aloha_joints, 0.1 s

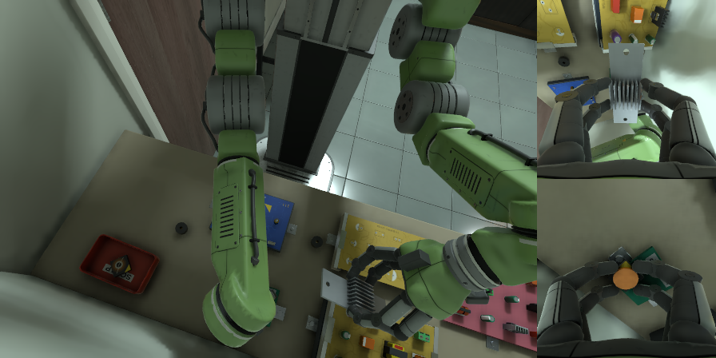R joints -20 41 22 29 37 -112 -86, 629 6 8, 0 0 -100, -79 61 0, 17, tips 19 -18 131, 18 15 132, -18 17 131, -18 -19 131. L joints 12 -12 81 57 82 -137 -126, 563 182 204, 34 -41 -85, 94 8 34, 38, tips 18 26 146, 18 -28 146, -18 -28 146, -18 26 146. Torso joints 742. Base. Camera 625 22 658, -41 -8 -91, -30 95 5
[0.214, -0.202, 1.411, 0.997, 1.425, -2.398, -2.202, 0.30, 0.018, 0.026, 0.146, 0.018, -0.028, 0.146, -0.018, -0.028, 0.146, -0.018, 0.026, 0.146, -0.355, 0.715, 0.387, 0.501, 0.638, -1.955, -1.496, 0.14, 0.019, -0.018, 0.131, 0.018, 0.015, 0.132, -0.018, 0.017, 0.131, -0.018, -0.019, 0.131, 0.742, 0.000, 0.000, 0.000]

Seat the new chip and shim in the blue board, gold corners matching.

[0.214, -0.201, 1.411, 0.996, 1.426, -2.398, -2.201, 0.18, 0.018, -0.001, 0.136, 0.018, 0.008, 0.132, -0.018, 0.008, 0.130, -0.018, -0.007, 0.133, -0.355, 0.717, 0.385, 0.500, 0.637, -1.953, -1.498, 0.01, 0.019, -0.010, 0.126, 0.018, 0.002, 0.124, -0.018, 0.003, 0.123, -0.018, -0.004, 0.123, 0.741, 0.000, 0.000, 0.000]
